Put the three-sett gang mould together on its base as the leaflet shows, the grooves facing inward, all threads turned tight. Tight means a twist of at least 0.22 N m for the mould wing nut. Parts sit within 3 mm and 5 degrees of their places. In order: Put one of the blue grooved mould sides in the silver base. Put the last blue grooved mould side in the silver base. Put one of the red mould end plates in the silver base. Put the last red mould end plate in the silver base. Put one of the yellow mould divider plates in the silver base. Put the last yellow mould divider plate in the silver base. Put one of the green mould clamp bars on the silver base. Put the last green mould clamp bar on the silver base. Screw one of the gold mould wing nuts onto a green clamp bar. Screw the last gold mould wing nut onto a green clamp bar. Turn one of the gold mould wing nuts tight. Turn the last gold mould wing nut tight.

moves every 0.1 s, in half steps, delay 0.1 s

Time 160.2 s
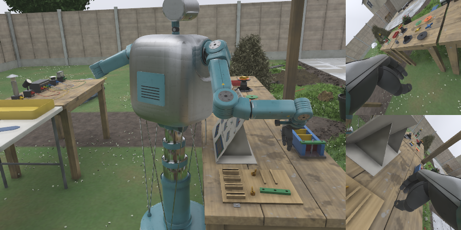C519 R617632519502600500515500599034t515523624i521571625m504572625e547578506 L453596733499600500437500422024t515473624i521434625m504434625e390566664

R439512405499504503500e477490497
R442514401499504503500
R445522404499504503500
R450532411499504503500
R463546429
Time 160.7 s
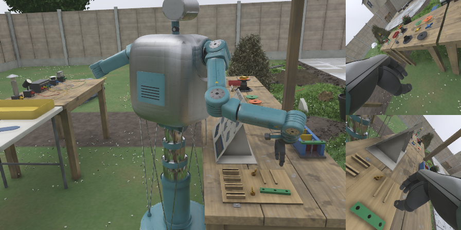C519 R601636493501600500519500598034t515523624i521571625m504572625e542576505 L453596733499600500437500422024t515473624i521434625m504434625e390566664

R473556451498502501500
R488554475
R496544491
R499526498
hold
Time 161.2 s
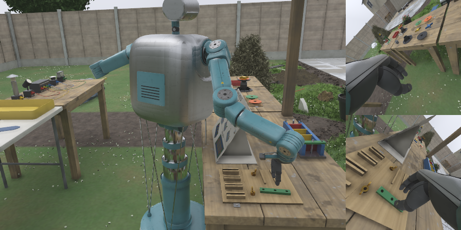C519 R595649482500600500520500598034t515523624i521571625m504572625e549577505 L453596733499600500437499422024t515473624i521434625m504434625e390566664

hold
hold
hold
R488510503
R477520506
R477530506
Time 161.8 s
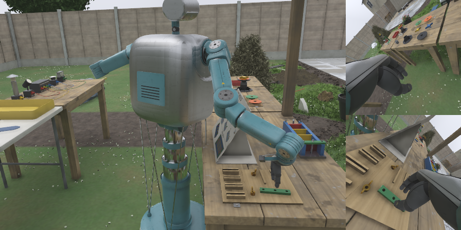C519 R594650482500600500520500598034t514523624i521571625m504572625e549578506 L453596733499600500437499422024t515473624i521434625m504434625e390566664

R485536505
R495536503
R498532501
R500518500
R500506500
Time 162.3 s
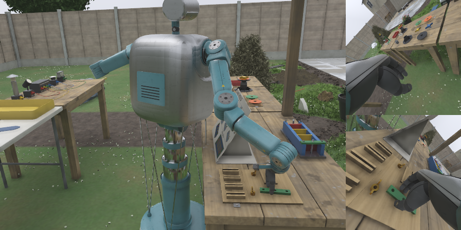C519 R590659483500600500520500598034t514523624i521571625m504572625e550581508 L453596733499600500437499422024t515473624i521434625m504434625e390566664

hold
hold
Rt501505500i500495500m500495500
hold
Rt500505500i500495500m500495500
Rt500504500i500495500m500495500
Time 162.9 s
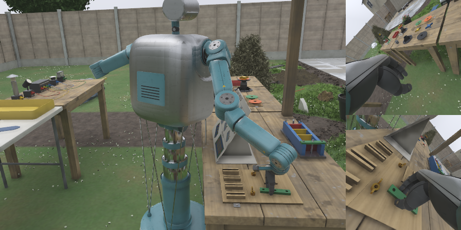C519 R590660483500600500520500598026t515527624i521568625m504567625e551581508 L453596733499600500437499422024t515473624i521434625m504434625e390566664

Rt500504500i500495500m500495500
Rt500504500i500495500m500497500
Rt500502499i500499499m500499499
Rt500507498i499496499m500498499
Rt501512496i499493497m500496498
Rt501514496i499492497m500495498
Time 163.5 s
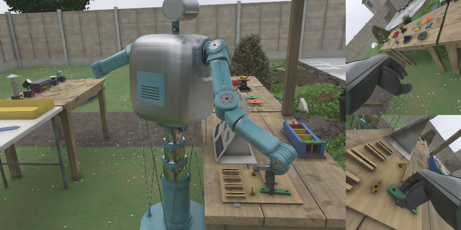C519 R590660483500600500520500598020t515529624i521564625m504564625e551581508 L453596733499600500437499422024t515473624i521434625m504434625e390566664

Ri500492498
hold
Rt501512497
hold
hold
R500478500
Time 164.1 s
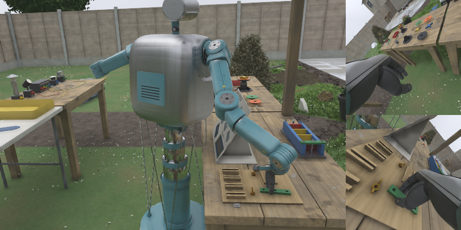C519 R590660483500600500520500598019t515529624i521564625m504564625e551581508 L453596733499600500437499422024t515473624i521434625m504434625e390566664

R501452502
R504426509
R509412520500498500500
R519406537
R529410553
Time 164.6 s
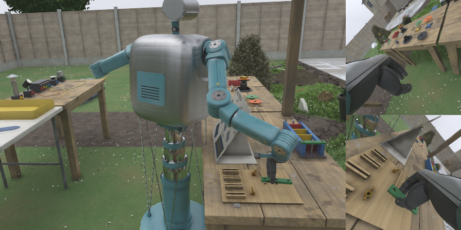C519 R591646485500600499520501598019t515529624i521564625m504564625e542577506 L453596733499600500437500422024t515473624i521434625m504434625e390566664

R536420569503498501500
R541432580
R546444587502496499500
R549454592
R551464597
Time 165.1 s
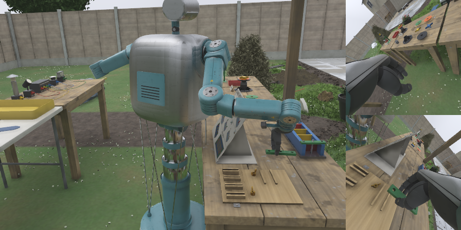C519 R601626503500600499518501598019t515529624i521564625m504564625e536574505 L453596733499600500437499422024t515473624i521434625m504434625e390566664

R552472599502498499500e532524507
R554480598e543536513
R554484598500496500500e552532513
R552486599
R553490601
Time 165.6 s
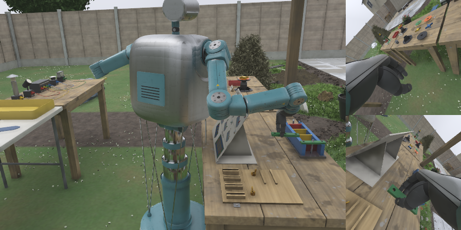C519 R615619530500600499516501599019t515529624i521564625m504564625e545580507 L453596733499600500437499422024t515473624i521434625m504434625e390566664

R553494601502498499500
R553496601502496499500
R553498601
R555498600502498499500
R554498598500498500500
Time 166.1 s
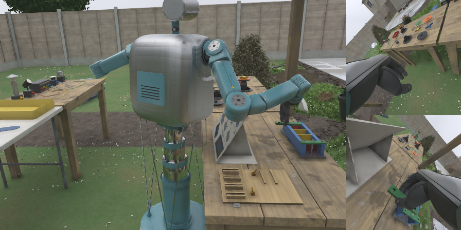C519 R628617556499600499513501599019t515529624i521564625m504564625e563584511 L453596733499600500437499422024t515473624i521434625m504434625e390566664

R552500599500498500500
R553500601502496499500
R553500601
R553500601501498497500
R553500601501498497500
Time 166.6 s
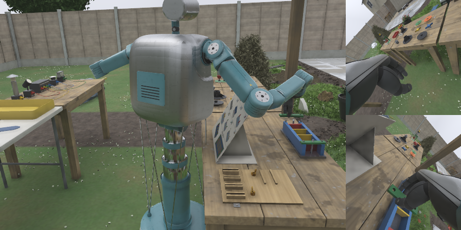C519 R642617583499600499511501599019t515529624i521564625m504564625e586582520 L453596733499600500437499422024t515473624i521434625m504434625e390566664

R556500602502498499500
R555502600502498499500
R555510600502498499500
R552520599
R550534596502498499500
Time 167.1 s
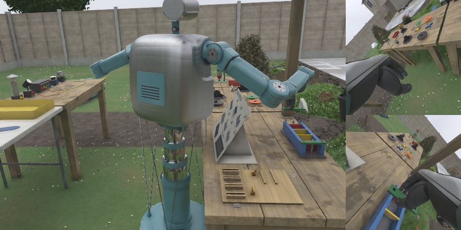C519 R656618610499600499509501600019t515529624i521564625m504564625e607579537 L453596733499600500437499422024t515473624i521434625m504434625e390566664

R545548587
R530562565500496500500
R517568541
R507562521
R502546508501500497500
